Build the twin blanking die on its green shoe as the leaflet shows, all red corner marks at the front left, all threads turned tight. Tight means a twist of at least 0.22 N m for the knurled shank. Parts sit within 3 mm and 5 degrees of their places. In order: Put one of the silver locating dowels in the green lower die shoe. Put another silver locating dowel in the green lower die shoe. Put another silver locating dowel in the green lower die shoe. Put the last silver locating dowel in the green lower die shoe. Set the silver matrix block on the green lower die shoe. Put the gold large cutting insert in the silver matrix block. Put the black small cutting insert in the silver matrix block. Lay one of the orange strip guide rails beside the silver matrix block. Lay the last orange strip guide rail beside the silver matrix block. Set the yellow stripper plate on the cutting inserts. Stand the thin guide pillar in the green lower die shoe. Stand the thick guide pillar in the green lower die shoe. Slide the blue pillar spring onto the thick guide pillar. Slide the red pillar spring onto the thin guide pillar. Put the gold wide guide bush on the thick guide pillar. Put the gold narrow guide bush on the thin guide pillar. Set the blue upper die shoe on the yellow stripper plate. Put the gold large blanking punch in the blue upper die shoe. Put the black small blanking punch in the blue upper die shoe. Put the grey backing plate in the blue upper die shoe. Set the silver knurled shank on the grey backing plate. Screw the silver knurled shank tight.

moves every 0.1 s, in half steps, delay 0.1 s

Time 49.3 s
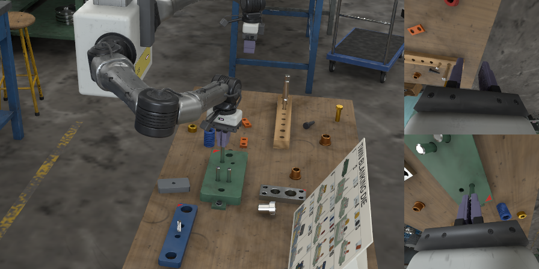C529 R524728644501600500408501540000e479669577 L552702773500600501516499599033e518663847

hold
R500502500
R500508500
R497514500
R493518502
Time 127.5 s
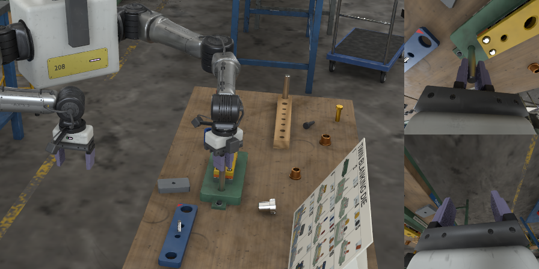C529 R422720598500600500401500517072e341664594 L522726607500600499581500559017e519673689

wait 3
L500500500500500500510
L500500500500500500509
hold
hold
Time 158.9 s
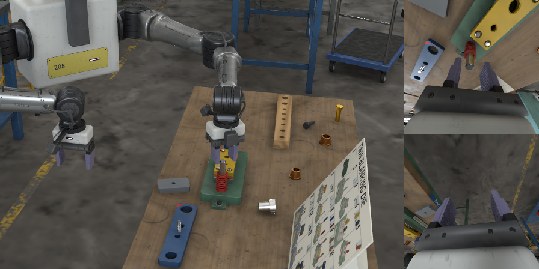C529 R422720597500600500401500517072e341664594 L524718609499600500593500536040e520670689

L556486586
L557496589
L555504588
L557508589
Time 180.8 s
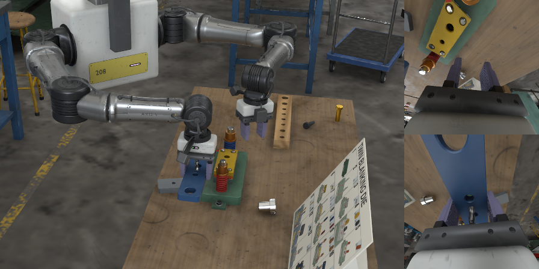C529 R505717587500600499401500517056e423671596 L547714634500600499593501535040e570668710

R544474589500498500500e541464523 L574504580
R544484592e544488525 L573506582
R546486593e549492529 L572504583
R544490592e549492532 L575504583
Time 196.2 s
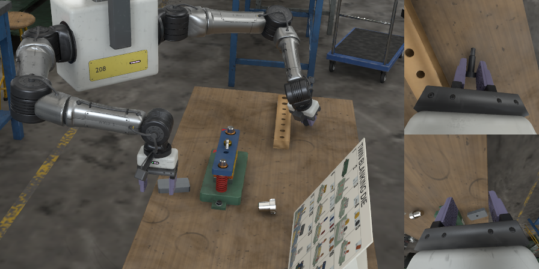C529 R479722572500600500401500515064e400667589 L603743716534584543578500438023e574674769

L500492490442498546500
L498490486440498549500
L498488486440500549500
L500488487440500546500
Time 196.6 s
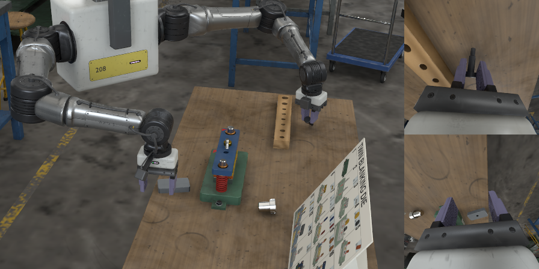C529 R479722572500600500401500515064e400667589 L603742714503600505579501438023e570672782

L502486488440498546500
L502484488440498546500
L502482488445500543500
L503482490454500535500
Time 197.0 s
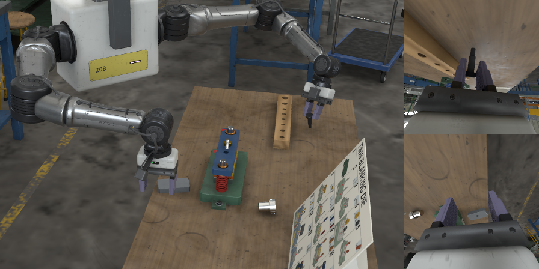C529 R479722572500600500401500515064e400667589 L603739712471589463579500439023e567671788

L505484491467500525500
L504490495483500512500
L501496498495500503500
hold
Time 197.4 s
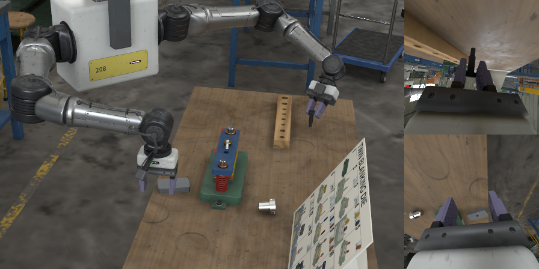C529 R479722572500600500401500515064e400667589 L604736710459575447579499438023e567672787

hold
L500514503497498503500
L502524501495498506500
L500526500
L500520500
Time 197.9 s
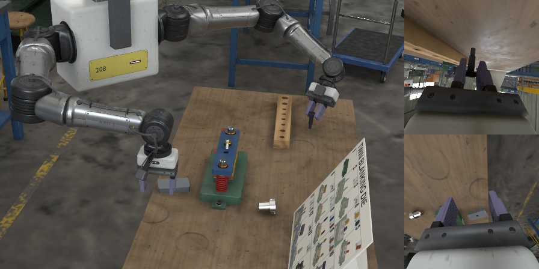C529 R479722572500600500401500515064e400667589 L604739711458573445579500439023e568673786

hold
L499504502
hold
hold
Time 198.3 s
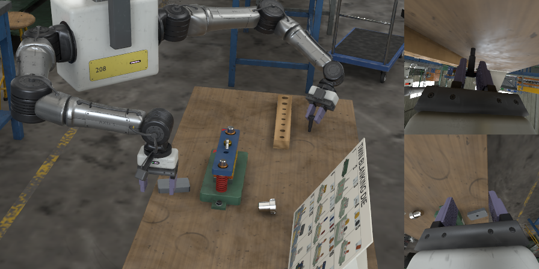C529 R480722572500600500401500515064e400667589 L604741710458572445579500439023e568674785

L500502500500500500517
hold
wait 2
L498500499
hold
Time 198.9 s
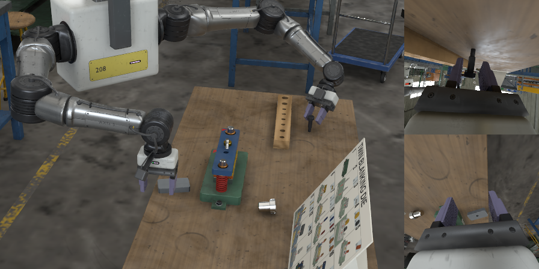C529 R479722572500600500401500515064e400667589 L604741711458572445579500439039e568674785

L500492500
L500480500
L500466500
L500452500
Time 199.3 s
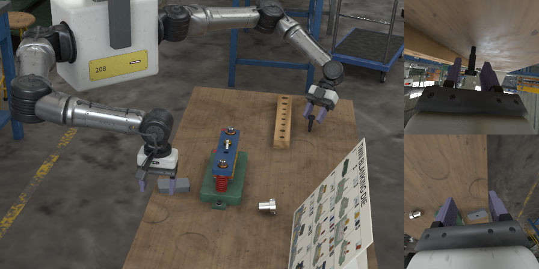C529 R479722572500600500401500515064e400667589 L604739710458572445580500439040e568673786

L500454500511496493500
L500474497532490479500
L497490495548484469500
L498496493553480466500
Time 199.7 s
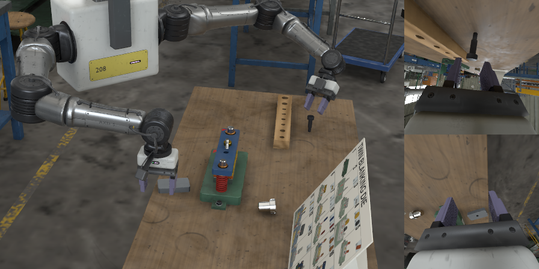C529 R480722572500600500401500515064e400667589 L603732710464580451581501442040e566671789

L500498497553480466500
L500498497552482470500
L498498499546484475500
Re502500501 L498496496535488482500e515496468
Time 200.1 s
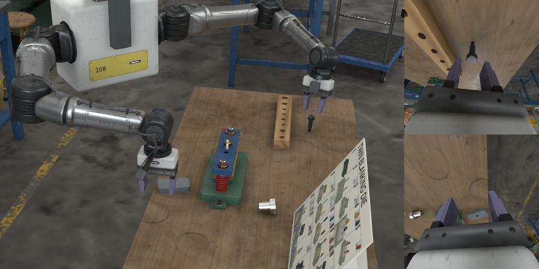C529 R479722572500600500401500515064e400667589 L603731710490598483589501454040e567670787

L497498497522492489500
hold
L499502502
hold
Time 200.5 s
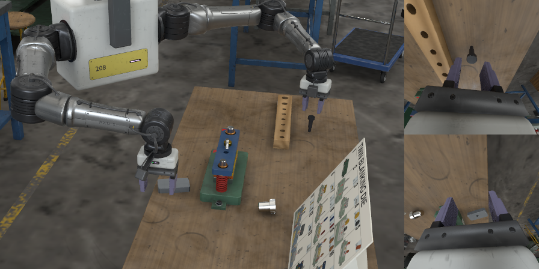C529 R480722572500600500401500515064e400667589 L603730709500600500592500460040e569670783

hold
hold
L501520498503500500500
L501540498
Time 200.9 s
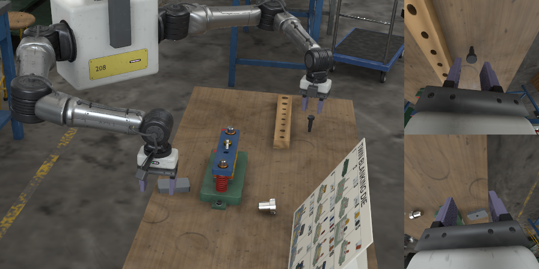C529 R479722572500600500401500515064e400667589 L603730709500600500592500460040e569670783

L498542499
L500530500
L500516500
hold
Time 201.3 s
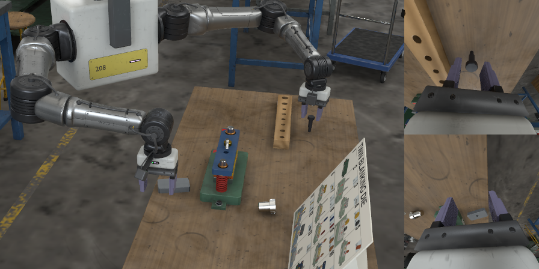C529 R479722572500600500401500515064e400667589 L603738709500600501592501460040e570671781

hold
L500500500500502500460
hold
hold
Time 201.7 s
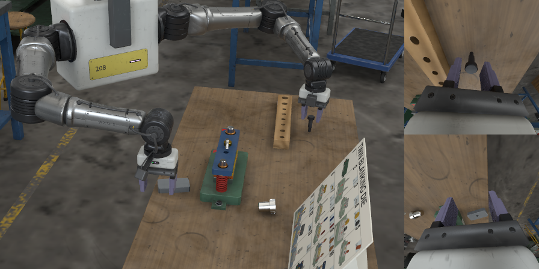C529 R479722572500600500401500515064e400667589 L603738709500600501591501459040e570672780

hold
hold
hold
L500498500
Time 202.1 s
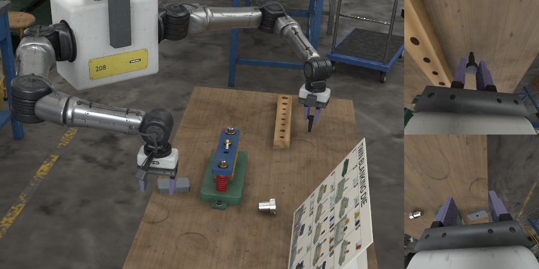C529 R479722572500600500401500515064e400667589 L603738709500600501591501459023e570672780

L500488500
L495474496
L479462475
L458454453
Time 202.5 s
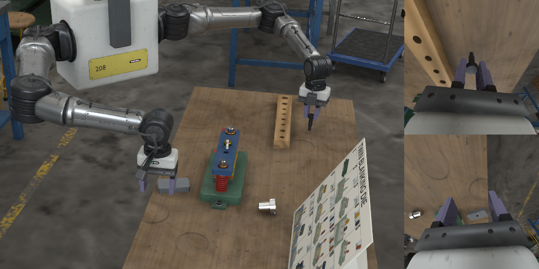C529 R479722572500600500401500515064e400667589 L602736709500600501591501459023e570671781

L440452434
L432454425
L427458421
L427460421e518494440
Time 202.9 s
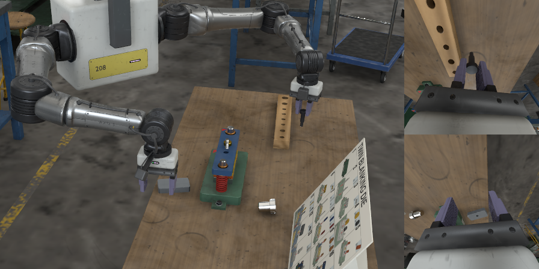C529 R479722572500600500401500515064e400667589 L591726696500600501591500459023e572671775

L427460421e517490431
L427460421
L424464422
L426464420
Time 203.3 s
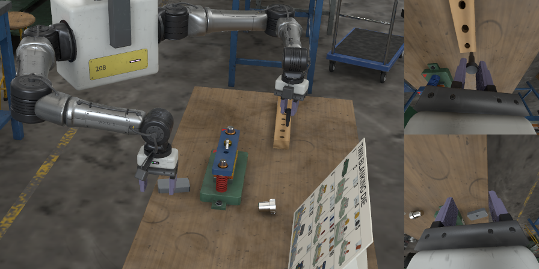C529 R479722572500600500401500515064e400667589 L576718680500600501591500459023e576670761

L426466420
L426464420
L426466420e497484405
L426466420e489480404
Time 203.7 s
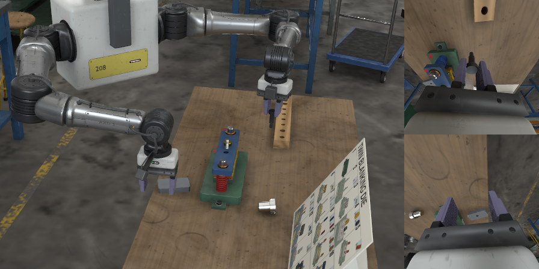C529 R479722572500600500401500515064e400667589 L560711663500600501591500459023e577669743

L426468420e485484403
L426468420e478484400
L426468420e472484401
L426470420e467484404
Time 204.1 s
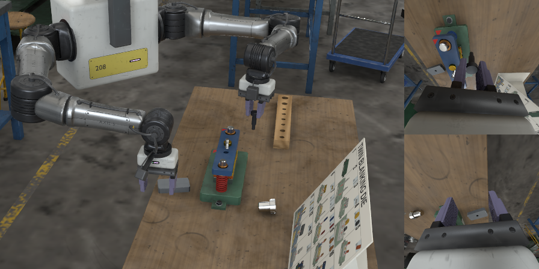C529 R479722572500600500401500515064e400667589 L545704646500600501591501459023e574665722

L424472419e461482408
L428482424e458488412
L445512443e468502438
L469544468
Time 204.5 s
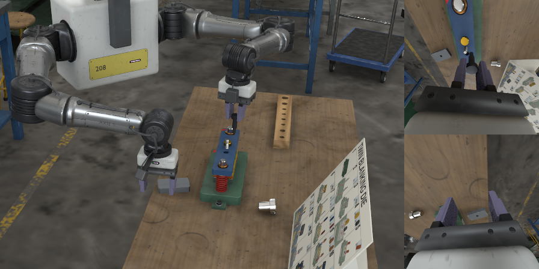C529 R479722572500600500401500515064e400667589 L529698630500600501591501459023e566662702

L489552488
L497540497
L500522500
hold
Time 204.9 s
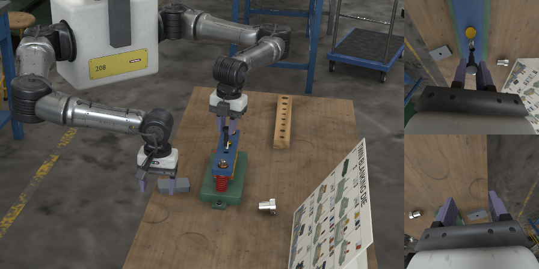C529 R479722572500600500401500515064e400667589 L525707625500600501591501459023e563666697

hold
hold
L503510503498498499500
L505518504
L503522503
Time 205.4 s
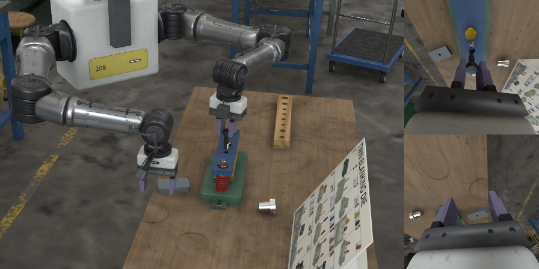C529 R479722572500600500401500515064e400667589 L525709625500600500591500459023e564667697

L502516501
L500520500
L500524500
L500522500
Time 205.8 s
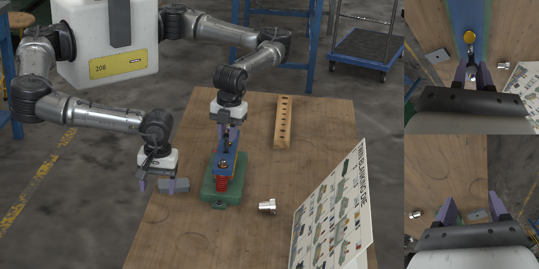C529 R479722572500600500401500515064e400667589 L526713626500600500592500460023e564669698

L500518500
L500522500
L502530501
L502526501
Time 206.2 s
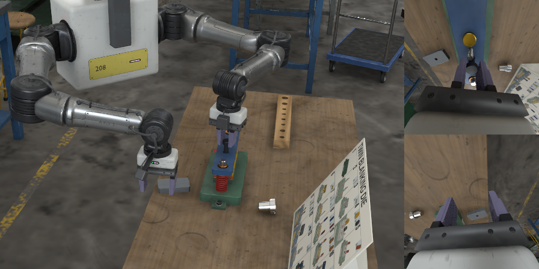C529 R479722572500600500401500515064e400667589 L526718626500600500592500460023e564671698

L502520501
L502516501
L502516501
hold
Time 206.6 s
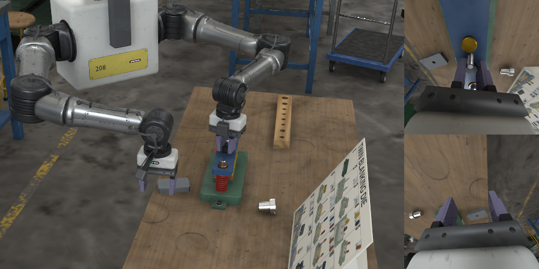C529 R479722572500600500401500515064e400667589 L525722626500600500592500460023e564674698

L502504501
hold
hold
L502500501500500500510
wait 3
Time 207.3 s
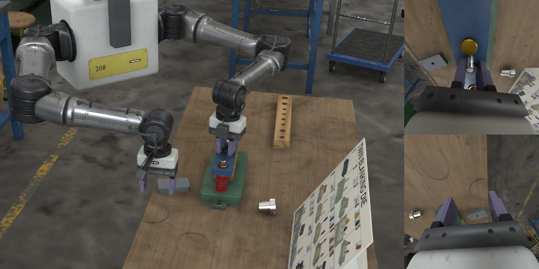C529 R479722572500600500401500515064e400667589 L525724626500600500592500460023e564675698

hold
hold
L500482500
L500450500e501470498
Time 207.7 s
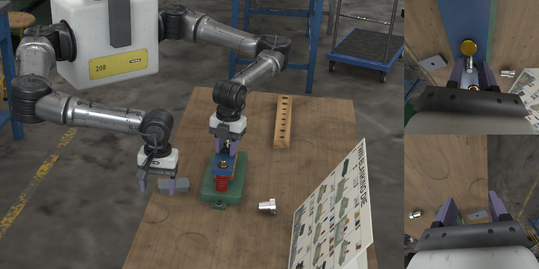C529 R479722572500600500401500515064e400667589 L526724626500600500592500460033e564675698

L483442496498510499533e496462489
L448462489500526500500
L418496483500542500500
L408520480500556500500
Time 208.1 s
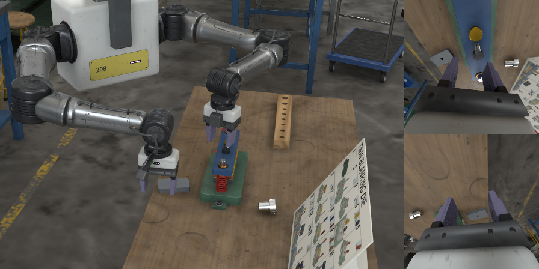C529 R480722572500600500401500515064e400668589 L519715624500600500586500449055e562669695

L411538480500564500500
L414546482500566500500
L420554482500566500500
L426562484500566500500e454528455
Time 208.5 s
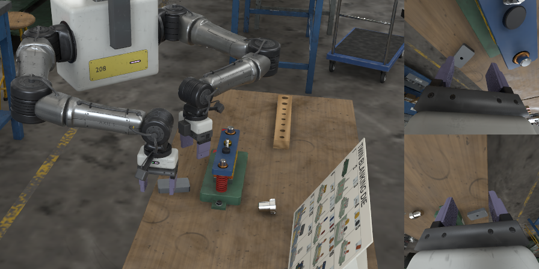C529 R480722572500600500401500515064e400667589 L501722620500600499555499416066e554673684

L437566486500560500500
L456566491500548500500
L475560496500532500500
L488542498500516500500
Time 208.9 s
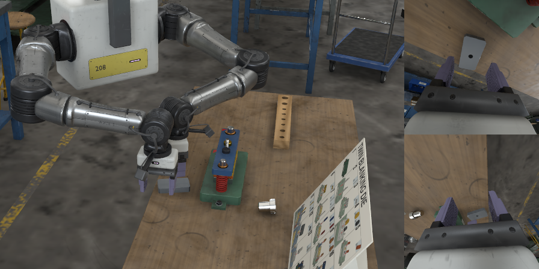C529 R479722572500600500401500515064e400667589 L489736618500600500518500402066e545680677

L496524499
hold
hold
hold
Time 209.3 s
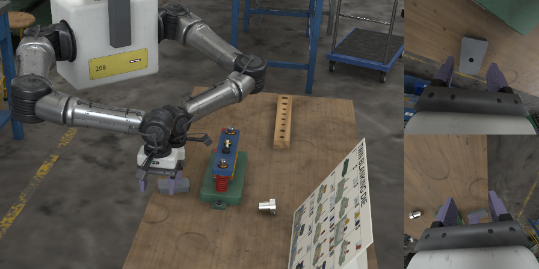C529 R479722572500600500401500515064e400667589 L488741617500600500514500401066e544684676

L502514501
L502530501500502500500
L499540502
L497538500
L500530500
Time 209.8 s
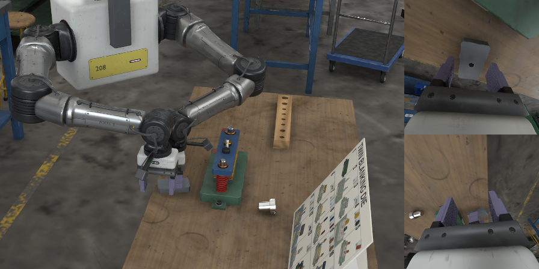C529 R479722572500600500401500515064e400667589 L488746618500600500513500401066e543686676

L500520500500500500460
L500508500500500500460
L500502500500500500460
hold
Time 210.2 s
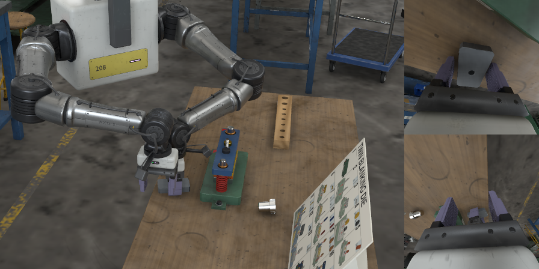C529 R479722572500600500401500515064e400667589 L488750618500600500513500401066e542689676

hold
L500500500500500500460
L500500500500500500460
L500500500500500500490
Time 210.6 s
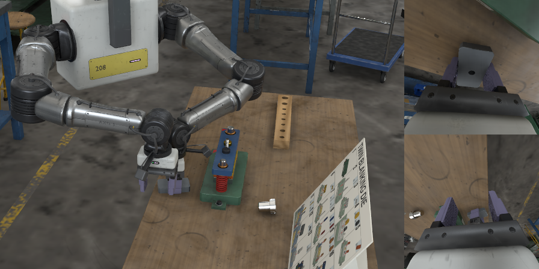C529 R479722572500600500401500515064e400667589 L488750618500600500513500401050e542689676

L500498500500500500490
L500488500500500500490
L502472501500498500500
L506446499500488500500e512468502
L513420500500474500500e517456504
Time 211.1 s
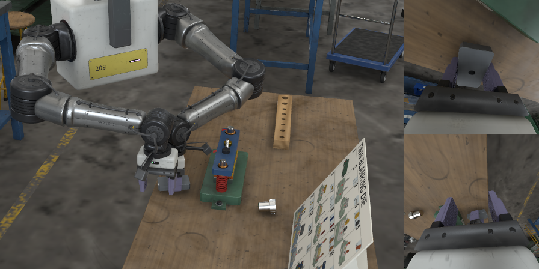C529 R479722572500600500401500515064e400667589 L488747618500600500514500401050e543688676

L526406506500454500500e525448510
L538404513500438500500
L550410517500430500500
L561416520500428500500
